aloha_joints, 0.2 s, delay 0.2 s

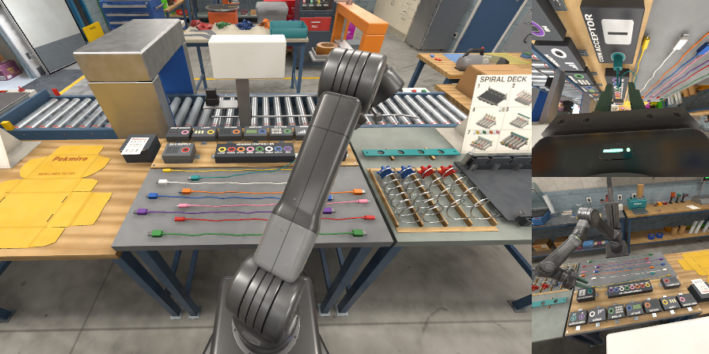R joints 30 54 42 36 104 56, 618 -232 986, 0 65 -76, -99 -9 -8, 28. Torso joints 408. Base. Head 0 45. Camera -86 -2 1452, 71 0 -71, 0 -100 0
[0.516, 0.945, 0.725, 0.624, 1.815, 0.977, 0.25, 0.408, 0.000, 0.000, 0.000, 0.001, 0.784]

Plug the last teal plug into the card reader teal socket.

[0.470, 0.850, 0.878, 0.656, 1.734, 0.698, 0.25, 0.408, 0.000, 0.000, 0.000, 0.001, 0.784]
